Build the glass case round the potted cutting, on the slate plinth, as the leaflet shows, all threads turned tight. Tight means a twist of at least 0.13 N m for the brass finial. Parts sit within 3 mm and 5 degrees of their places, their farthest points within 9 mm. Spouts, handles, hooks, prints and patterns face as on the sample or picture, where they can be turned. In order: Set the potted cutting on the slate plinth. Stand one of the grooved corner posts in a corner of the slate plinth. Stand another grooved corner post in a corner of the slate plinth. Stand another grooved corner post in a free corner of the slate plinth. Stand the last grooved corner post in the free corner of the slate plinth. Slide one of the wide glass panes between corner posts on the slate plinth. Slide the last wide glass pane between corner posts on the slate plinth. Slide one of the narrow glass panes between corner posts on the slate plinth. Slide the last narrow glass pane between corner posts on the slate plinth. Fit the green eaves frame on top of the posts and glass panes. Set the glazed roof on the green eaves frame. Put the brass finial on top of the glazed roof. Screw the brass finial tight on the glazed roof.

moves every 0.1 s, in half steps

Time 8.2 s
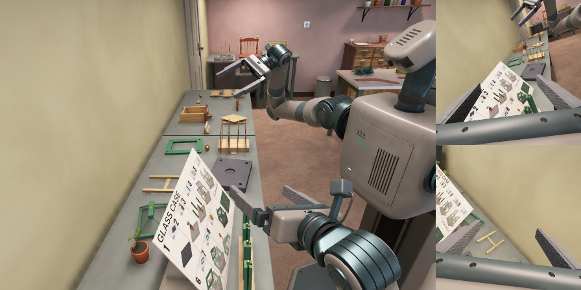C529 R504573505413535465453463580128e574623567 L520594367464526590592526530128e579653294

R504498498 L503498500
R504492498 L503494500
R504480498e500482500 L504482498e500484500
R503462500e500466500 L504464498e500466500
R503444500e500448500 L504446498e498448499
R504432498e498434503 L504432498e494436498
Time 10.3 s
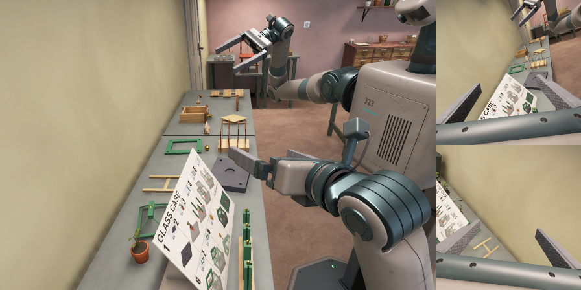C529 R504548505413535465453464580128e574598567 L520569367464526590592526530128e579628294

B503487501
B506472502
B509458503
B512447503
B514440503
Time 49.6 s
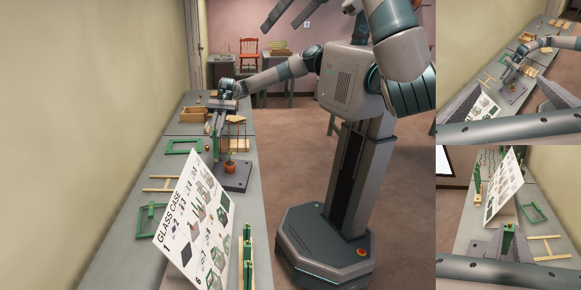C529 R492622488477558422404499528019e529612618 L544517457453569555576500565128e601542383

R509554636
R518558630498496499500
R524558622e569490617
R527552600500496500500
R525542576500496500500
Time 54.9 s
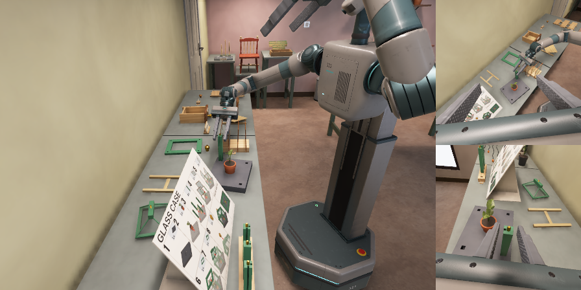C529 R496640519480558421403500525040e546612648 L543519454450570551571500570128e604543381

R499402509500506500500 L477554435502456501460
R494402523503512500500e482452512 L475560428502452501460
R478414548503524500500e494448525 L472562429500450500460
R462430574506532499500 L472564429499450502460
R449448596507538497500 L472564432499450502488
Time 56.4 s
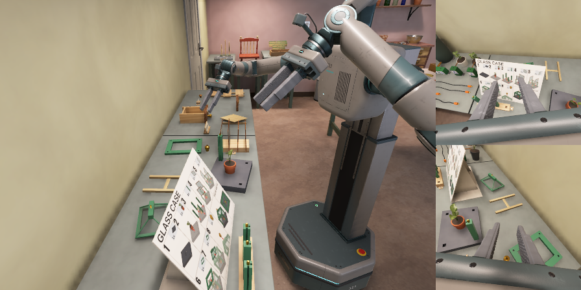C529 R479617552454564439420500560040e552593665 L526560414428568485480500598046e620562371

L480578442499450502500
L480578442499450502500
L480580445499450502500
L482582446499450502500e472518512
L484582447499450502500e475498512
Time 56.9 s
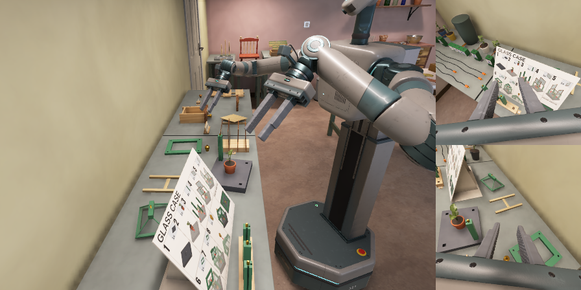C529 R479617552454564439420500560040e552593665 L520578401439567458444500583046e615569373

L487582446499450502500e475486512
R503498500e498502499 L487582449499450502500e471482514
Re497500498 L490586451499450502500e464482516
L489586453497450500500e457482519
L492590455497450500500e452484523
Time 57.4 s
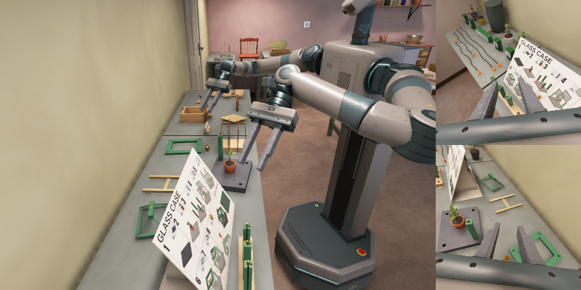C529 R479617552454564439420500560040e552592665 L517596390457566439419500558046e609565376

Re497498498 L494590457497450500500e448486529
L496592460499450502500e445488532
Re497504498 L498592462499450502500e440490536
Re496504495 L500594466499452502500e438492539
L502592470497454500500e437492544
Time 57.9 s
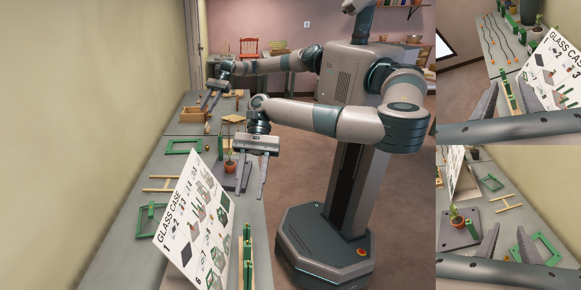C529 R479617552454564439420500560040e552592665 L516613383478565427404500529046e598563382

L505580476497462500500e445496540
L504564483499472502500e453494535
L504538491499484502500
hold
hold
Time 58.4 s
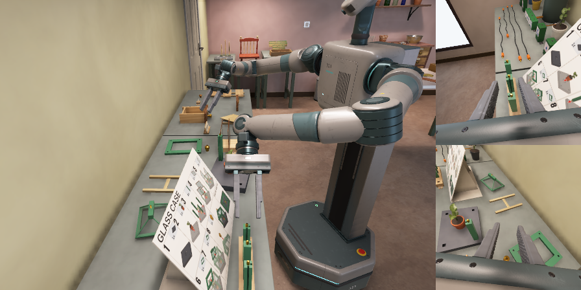C529 R479617552454564439420500560040e552592665 L516627379495564423400500507046e590562388

hold
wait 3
L502500497
hold
hold
hold
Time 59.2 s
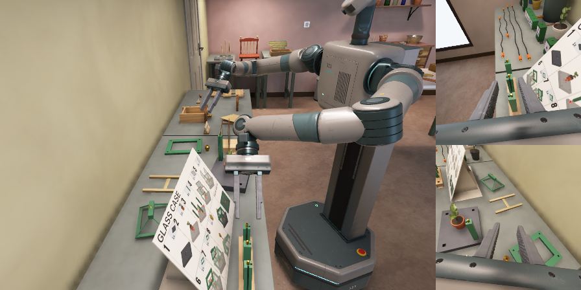C529 R479617552454564439420500560040e552592665 L516628378495564423400500507046e590562388

hold
L501514498
L498534499
L498556499503500500500
L498570499
L501570498
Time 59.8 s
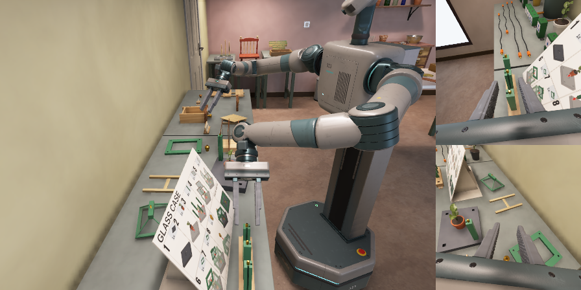C529 R479617552454564439420500560040e552592665 L515635378495565424400500507046e589566388

L503562500
L503548500
L503536500
hold
L503510500
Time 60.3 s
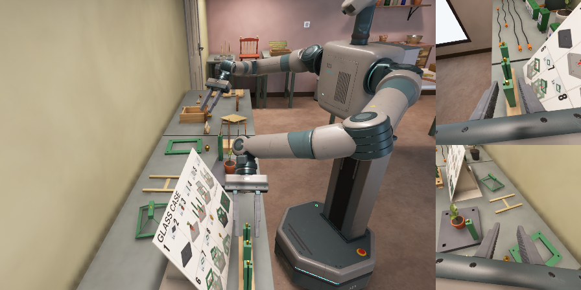C529 R479617552454564439420500560040e552592665 L515645378495565424400500507046e588572389

hold
L503500500500500500460
L503498500500500500460
L502498501500500500472
hold
hold
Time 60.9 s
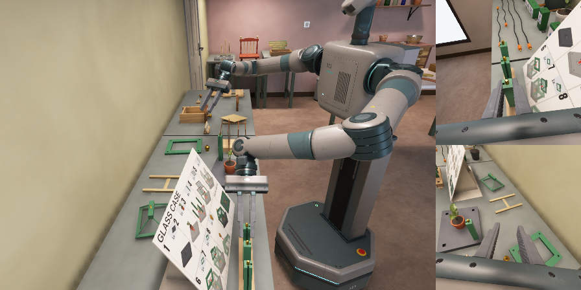C529 R479617552454564439420500560040e552592665 L515646378495565424400500507019e588572390

L503498500
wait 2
L503480500
L503458500
L506430499500508500500e511456488
L507414500500516500500
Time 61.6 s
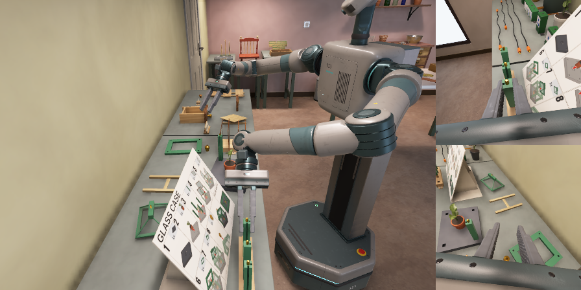C529 R479617552454564439420500560040e552592665 L515639378494565424400500509019e589569389

L510408503500530500500
L513414509500540500500
L512424514500546500500
L511434520500550500500
L506442526500550500500
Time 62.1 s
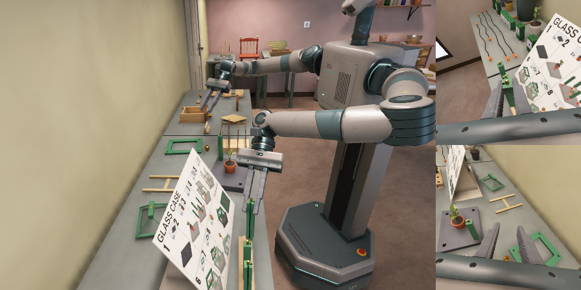C529 R479617552454564439420500560040e552592665 L517623381472565429407501537019e601559380

L505448531500552500500e570470464
L503454534500550500500e568470467
L503456537500552500500
L501460540500550500500
L500462544500552500500
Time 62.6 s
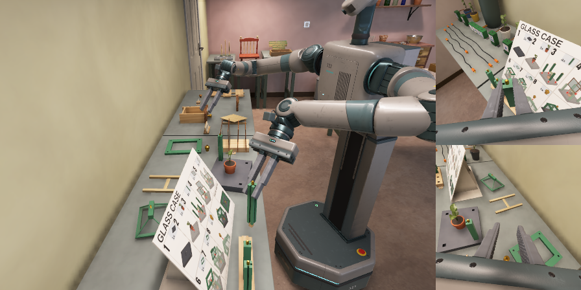C529 R479617552454564439420500560040e552592665 L517614388449565444426501568019e615553374

L499464546502552501500
L500466549502552501500
L499470550502552501500e556494483
L499470553500552500500e552492485
L498474555500552500500e548492487
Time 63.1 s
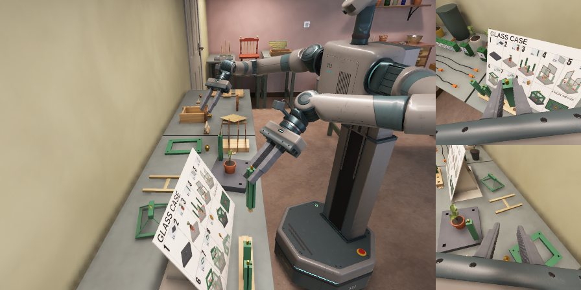C529 R479617552454564439420500560040e552592665 L517608398432565466456501590019e628552369

L498476558500552500500e544494490
L497478559502550501500
L498482562502552501500
L498484562502552501500
L499484563500552500500
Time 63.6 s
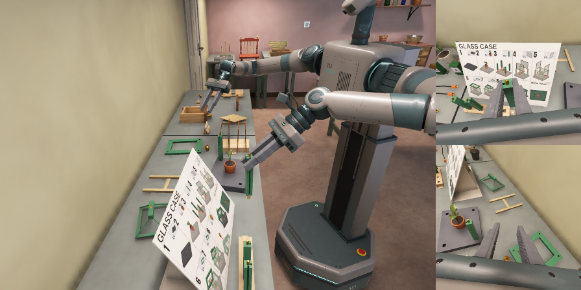C529 R479617552454564439420500560040e552592665 L516605410424565493490500600019e636551368

L499486563500552500500
L501490564500550500500e507486500
L500492566502552501500
L500496566500552500500
L500498566500552500500
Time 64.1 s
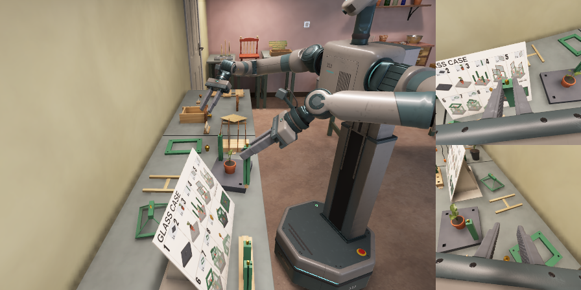C529 R479617552454564439420500560040e552592665 L515603423427565520526500596019e638549367

L500500566500552500500
L501502567500552503500
L503506568500552503500
L504508567499552502500
L504510567500552500500
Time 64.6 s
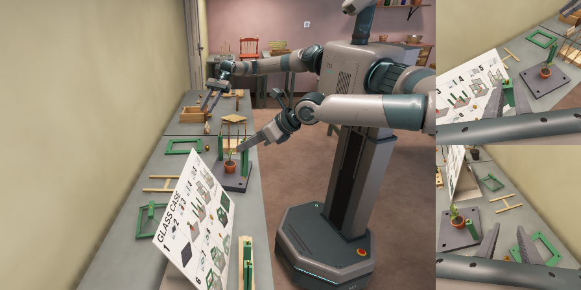C529 R479617552454564439420500560040e552592665 L515605437439565545559500581019e633549368

L504514567500552500500
L505516569502552501500
L506520568502552501500
L507524566500552500500e429536521
L507528563500552500500e427536524
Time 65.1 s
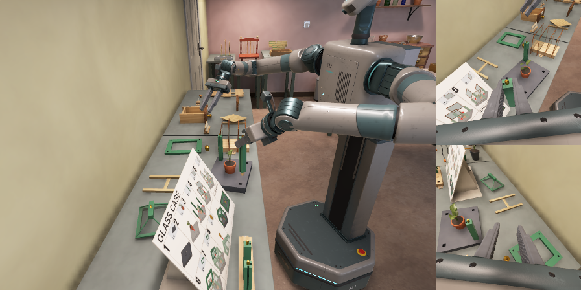C529 R479617552454564439420500560040e552592665 L516608449457565562582500557019e622556371

L507532563500552500500e423532529
L508536565500552500500e424540532
L509540563500550503500e420540537
L508544562499550502500e418542540
L510550559500550500500e415542548
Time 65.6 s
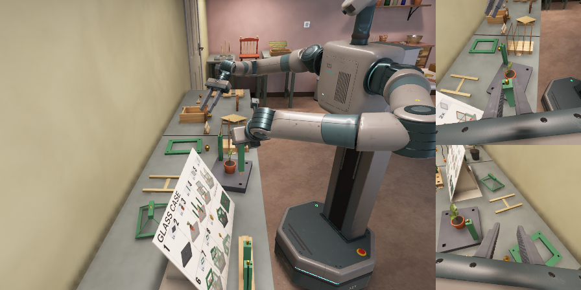C529 R479617552454564439420500560040e552592665 L517616462481565574597500524019e607563377

L511556557500552500500
L512560555500552500500
L512568552500550500500
L513572548499546502500
L512568538499538502500
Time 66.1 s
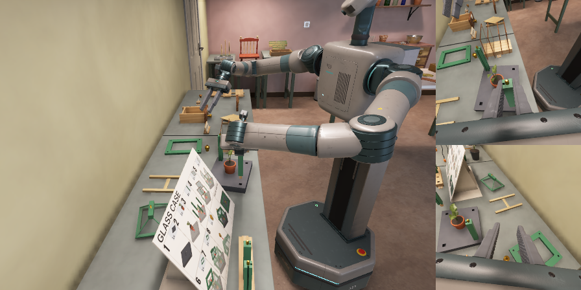C529 R479617552454564439420500560040e552593665 L518629473509565576599500489019e590573388

L510558527499530502500
L507538515
hold
L503504502500502500500
hold
L503498500
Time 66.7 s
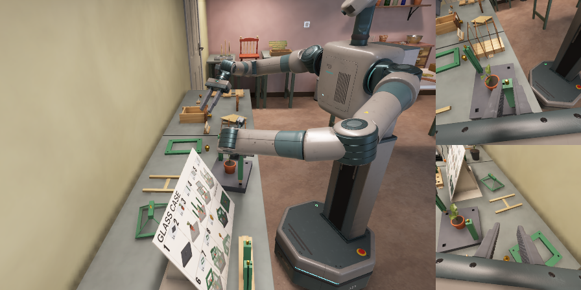C529 R479617552454564439420500560040e552593665 L519637477519565573597500475019e584578394

hold
L503504500
L503512500502502501500
L504520501
L503522500
L503520500
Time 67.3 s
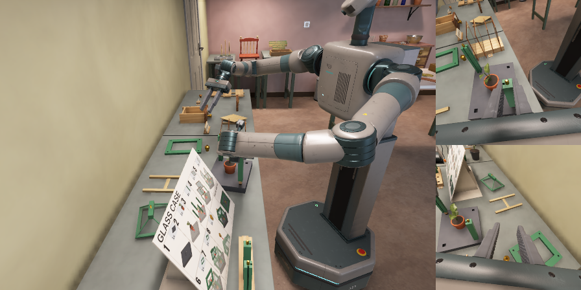C529 R479617552454564439420500560040e552593665 L519640477519565574597501474019e584580394

L503518500
L503518500
L503518500
L503518500
Le495502507
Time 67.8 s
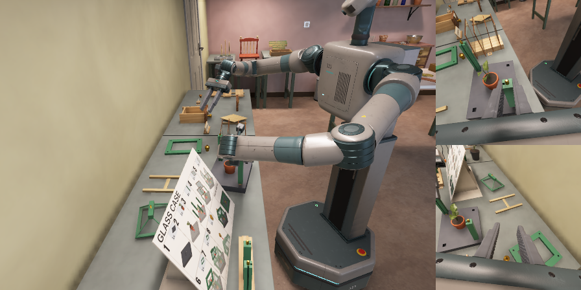C529 R479617552454564439420500560040e552593665 L519643477519565574597501475019e584582395

hold
hold
hold
hold
L503514500
L503524500
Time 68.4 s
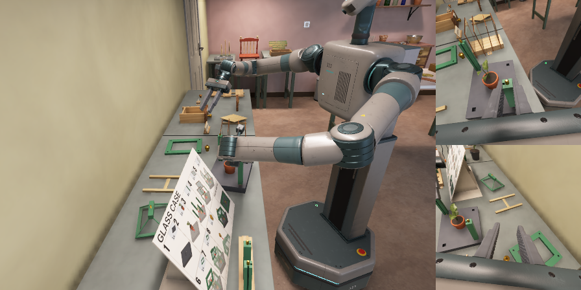C529 R479617552454564439420500560040e552592665 L519644477519565574597500475019e583581395

L503524500
hold
L503508500
L503502500
hold
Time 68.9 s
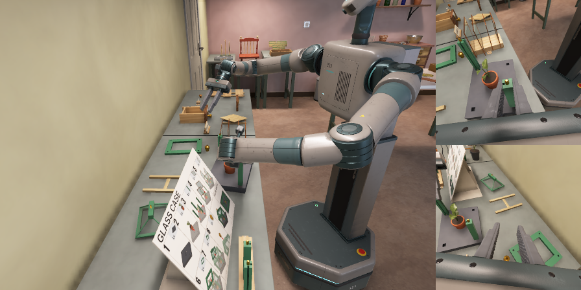C529 R479617552454564439420500560040e552592665 L519645477519565574597500474019e583582396

L503500500500500500500
hold
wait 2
L503508500
L503514500
L503520500
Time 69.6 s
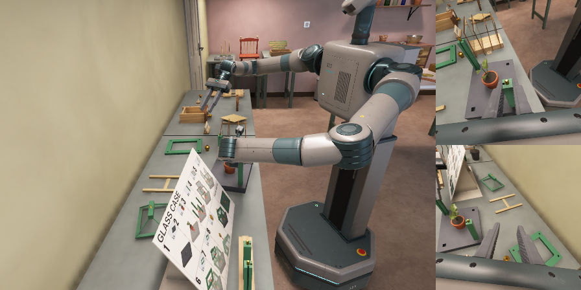C529 R479617552454564439420500560040e552592665 L519645477520565574597500474019e583582396

L504526498
L503528500
hold
L504522501
L504514501
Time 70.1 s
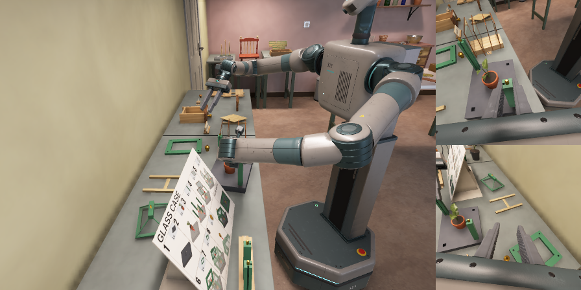C529 R479617552454564439420500560040e552592665 L519645477520564574597500474019e583583396

L504506501
L504500501
L504498501
hold
hold
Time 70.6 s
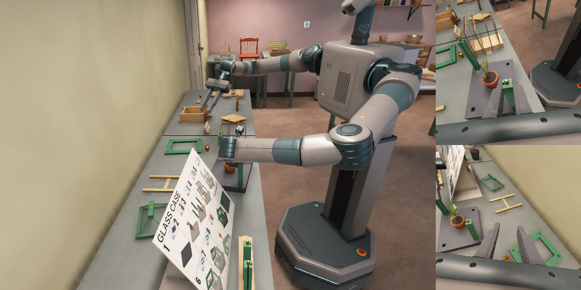C529 R479617552454564439420500560040e552592665 L519645477520565574597500474019e583582396

L504498498500500500521
hold
hold
L503498500
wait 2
L503478500
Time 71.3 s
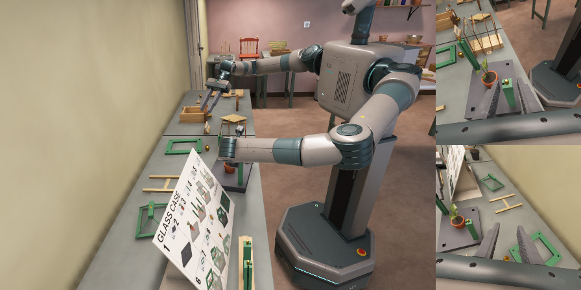C529 R479617552454564439420500560040e552592665 L519645477520565574597500474040e583582395

L503454500
L503418500
L502394497499498502500e504444488
L499380487500490500500e516430477
L497378473500480500500
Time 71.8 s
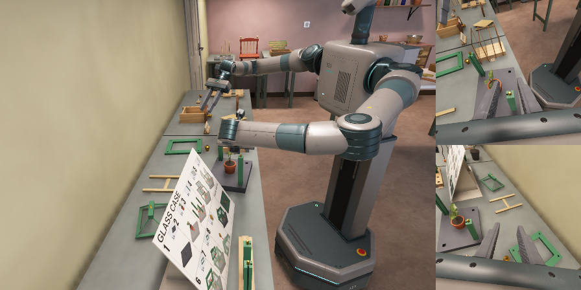C529 R479617552454564439420500560040e552592665 L519627476517565574597500477040e585574393

L497396452502468501500
L496418436502458501506
L499442418503452500500
L499460411503450500500
L499472404503448500500
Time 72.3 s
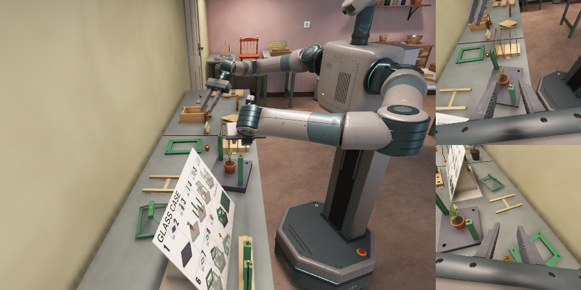C529 R479617552454564439420500560040e552592665 L518613464497564576600500504046e600565381

L500480400502448501500
L501484395500448500500e601482451
L501486391500448500500
L502490386500448500500
L502494384500448500500
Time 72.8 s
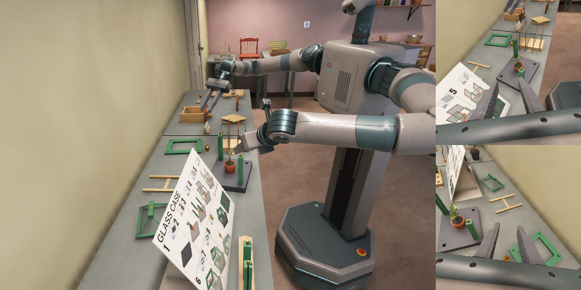C529 R479617552454564439420500560040e552592665 L518610440467564569590500543046e620562371

L501498381500448500500
L499498380500448500500
L499502377500448500500
L499506374500448500500e568492487
L499512374500448500500
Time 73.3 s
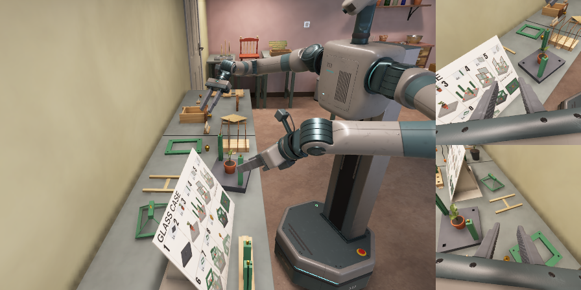C529 R479617552454564439420500560040e552592665 L517611415444564553568500573046e638561366

L497514373498448499500
L495520372497448500500
L494524371497448500500
L491532371499448502500
L487538373500448500500e513498499
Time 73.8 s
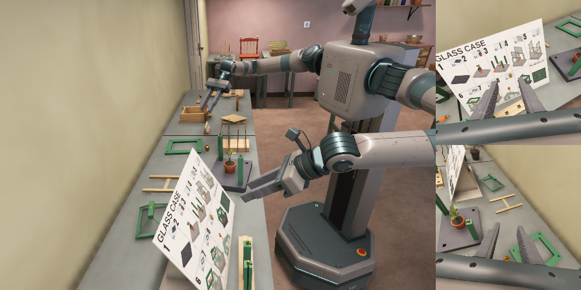C529 R479617552454564439420500560040e552592665 L516616389429564529538500593046e648561365

L482548377500448500500e497496500
L479554385500450500500
L480554407499460502500
L484548432497470500500
L491532461497482500500
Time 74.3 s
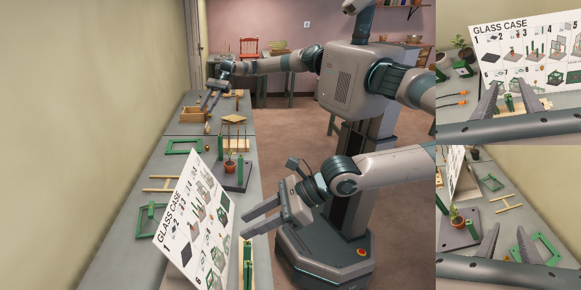C529 R479617552454564439420500560040e552592665 L512627368424564507509500600046e646561365

hold
L501504496500496500500
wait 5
L500496503
hold
hold
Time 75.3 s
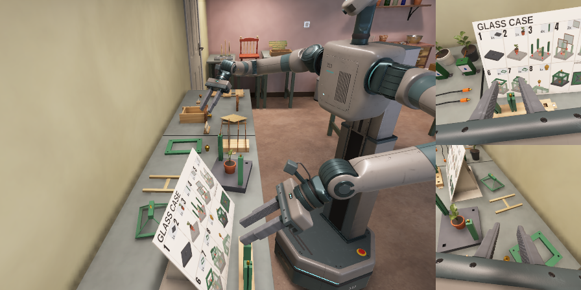C529 R479617552454564439420500560040e552592665 L511628367424564505507500600046e645561365

L503514502
L503532502
L503556502500498500500
L502566501
L502568501
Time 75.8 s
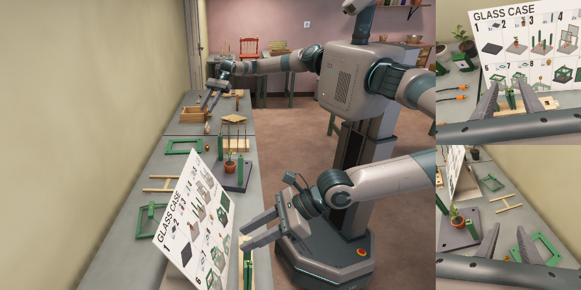C529 R479617552454564439420500560040e552592665 L511637367424564504506500600046e643564365

L502558501
L502546504
L502534504e486508502
L503520502e486502502
hold
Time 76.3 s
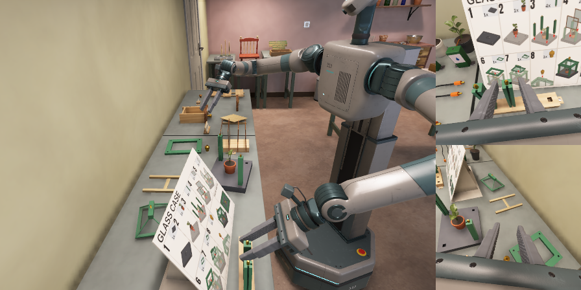C529 R479617552454564439420500560040e552592665 L511645367424564504506500600046e641567366

hold
L502500501500500500460
L502498501500500500460
L502498501500500500466
hold
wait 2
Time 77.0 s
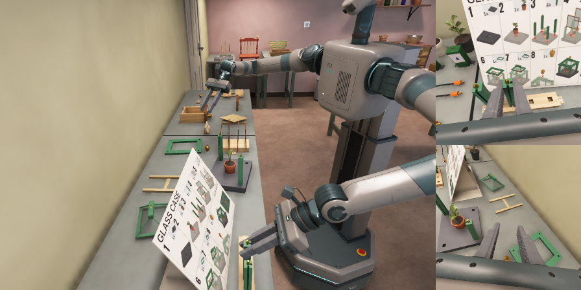C529 R479617552454564439420500560040e552592665 L511646367424564504506500600019e640566366

L502478504
L502458504
L504434515500504500500
L507422532500506500500
L510422569500512500500
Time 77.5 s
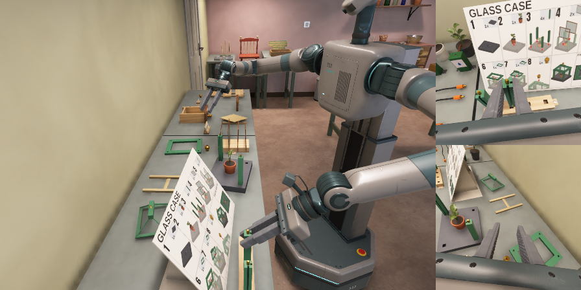C529 R479617552454564439420500560040e552592665 L512636370424565506508500600019e643564365

L512430604500516500500
L514442630500518500500e502476501
L510452642500518500500
L505462648500516500500
L501466650500514500500
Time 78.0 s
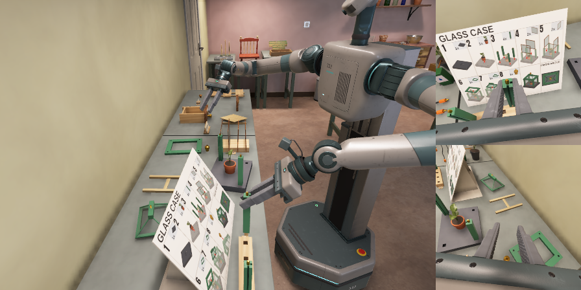C529 R479617552454564439420500560040e552592665 L513625396425565514519501598019e644560365

L497472650502512501500
L494476650502510501500e439496511
L488480648502508501500e422496516
L483484649500508500500
L476490648500508500500
